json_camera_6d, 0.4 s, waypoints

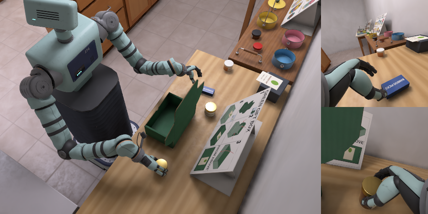R 3 261 1129, 52 30 80, 55 60 -58, 52, tips 13 7 105, 18 72 106, 3 72 105. L 197 -147 1345, 53 66 53, -44 75 -49, 49, tips 13 -8 105, 18 -70 105, 4 -71 105. Base. Camera 1130, -4 -55 -84
{"right": {"position": [0.003, 0.261, 1.129], "rotation": [0.654, -0.743, -0.142, 0.551, 0.597, -0.583], "gripper": 0.052, "thumb": [0.013, 0.007, 0.105], "index": [0.018, 0.072, 0.106], "middle": [0.003, 0.072, 0.105]}, "left": {"position": [0.197, -0.147, 1.345], "rotation": [0.719, -0.027, -0.694, -0.443, 0.751, -0.489], "gripper": 0.049, "thumb": [0.013, -0.008, 0.105], "index": [0.018, -0.070, 0.105], "middle": [0.004, -0.071, 0.105]}, "base": [0.000, 0.000, 0.000]}

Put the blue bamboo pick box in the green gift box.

{"right": {"position": [0.003, 0.260, 1.128], "rotation": [0.654, -0.743, -0.142, 0.551, 0.597, -0.583], "gripper": 0.038, "thumb": [0.013, 0.019, 0.104], "index": [0.018, 0.065, 0.105], "middle": [0.003, 0.067, 0.104]}, "left": {"position": [0.217, -0.122, 1.365], "rotation": [0.719, -0.027, -0.694, -0.443, 0.751, -0.489], "gripper": 0.049, "thumb": [0.013, -0.008, 0.105], "index": [0.018, -0.070, 0.105], "middle": [0.003, -0.071, 0.105]}, "base": [0.000, 0.000, 0.000]}
